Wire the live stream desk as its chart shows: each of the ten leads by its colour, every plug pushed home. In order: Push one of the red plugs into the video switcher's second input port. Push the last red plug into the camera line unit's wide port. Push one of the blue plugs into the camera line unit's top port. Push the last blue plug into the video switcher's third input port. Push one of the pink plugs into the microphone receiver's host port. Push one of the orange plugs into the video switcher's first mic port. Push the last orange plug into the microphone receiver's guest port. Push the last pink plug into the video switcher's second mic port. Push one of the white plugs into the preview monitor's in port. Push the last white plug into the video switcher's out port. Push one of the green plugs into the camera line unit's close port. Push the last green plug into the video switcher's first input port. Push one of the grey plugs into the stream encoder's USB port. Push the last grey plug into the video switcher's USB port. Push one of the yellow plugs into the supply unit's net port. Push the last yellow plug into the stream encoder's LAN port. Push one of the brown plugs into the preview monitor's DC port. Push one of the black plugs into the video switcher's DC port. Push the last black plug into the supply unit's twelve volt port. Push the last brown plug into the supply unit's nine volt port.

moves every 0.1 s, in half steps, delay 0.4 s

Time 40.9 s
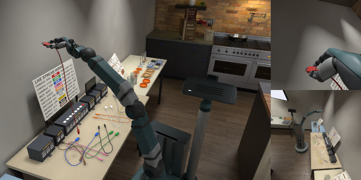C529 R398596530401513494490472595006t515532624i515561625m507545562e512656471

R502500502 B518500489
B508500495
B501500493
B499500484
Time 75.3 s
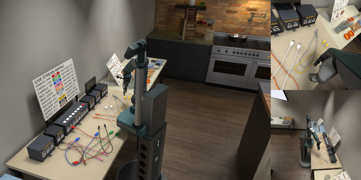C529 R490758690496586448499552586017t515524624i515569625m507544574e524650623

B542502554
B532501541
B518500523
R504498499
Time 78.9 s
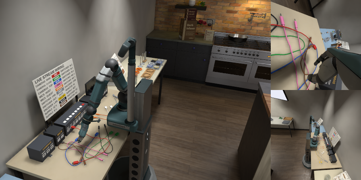C529 R417783558455588516493515401022t515521624i515572625m507544574e471657615

R523524461490486514500
R511516484
hold
hold
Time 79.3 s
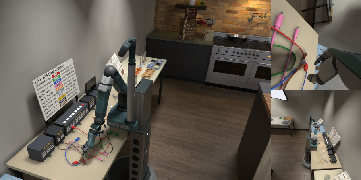C529 R427787532431571484526503403022t515521624i515572625m507544574e470665599

hold
R479512494501506494500
R453526488504514489500
R442540484504516487500
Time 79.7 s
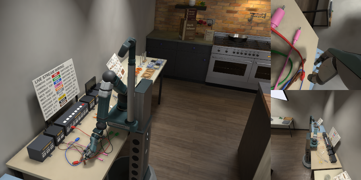C529 R430790527429566477532500405022t515521624i515572625m507544574e469669593

R446546486504514489500
R466536492503510493500
R483524497
R496510501
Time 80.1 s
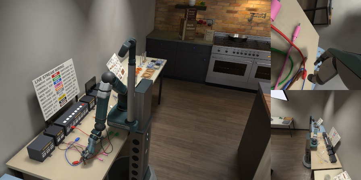C529 R425793526430569481527500404022t515521624i515572625m507544574e467672591

hold
R502500500
hold
R500500500
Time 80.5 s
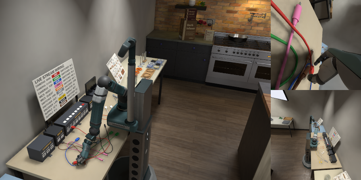C529 R417801524433573487520501402022t515521624i515572625m507544574e461678587

Rt500502500i500498500
Rt500505500i500495500
hold
Rt500504500i500495500
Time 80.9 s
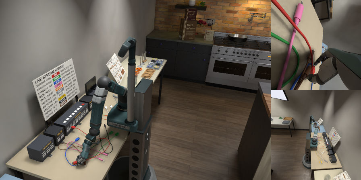C529 R417802524433573487520501402022t515521624i515572625m507544574e461678587

Rt500504500i500495500
Ri500495500
Rt500503500i500495500
Rt500504500i500494500
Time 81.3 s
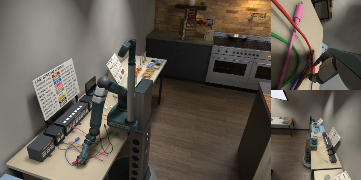C529 R417802524433573487520501402016t515525624i515569625m507544574e461678587

Rt500504500i500494500
Rt500501500i500496499
Rt501512497i502486496m500500499
Rt502523492i504476490m500500497
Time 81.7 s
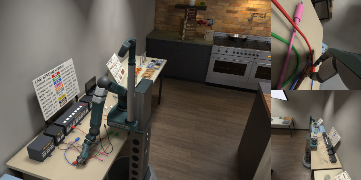C529 R417801524433573487520501402010t515528624i515564626m507544574e461678587

Rt503529489i506471487
Rm500500497
Rm500500497
Rm500500497
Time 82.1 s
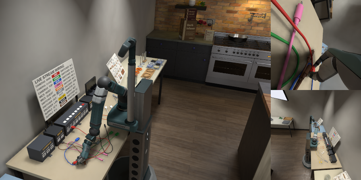C529 R417801524433573487520501402008t515529625i515561626m507544574e461678587

Rm500500497
hold
Rm500500497
R500490500
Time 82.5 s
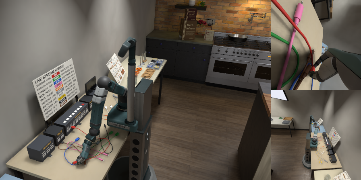C529 R417801524433573487520501402006t515531624i515560626m507544570e461678587

R500478500
R500458500t503528489m500500497
R496440501
R483422497500502500500
R468408494498504502500
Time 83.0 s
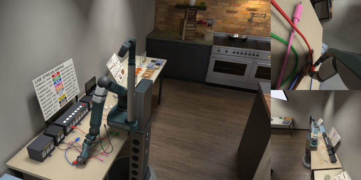C529 R417800524433573487520501402006t515531624i515560626m507544566e461678587

R449402489498506502500
R434404484500508502500
R419420481500510502500
R409440480499510504500
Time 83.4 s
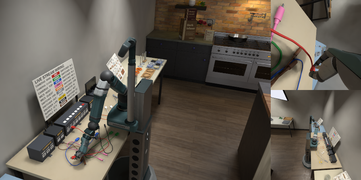C529 R415786523432573487519501402006t515531624i515560626m507544563e465670594

R417468483499508504500
R439492487498506502500
R464504494
R487504498500502500500
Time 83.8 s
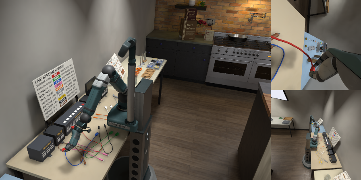C529 R400767520431571491513501401006t515531624i515560626m507544563e467664603

R498500500
hold
hold
hold
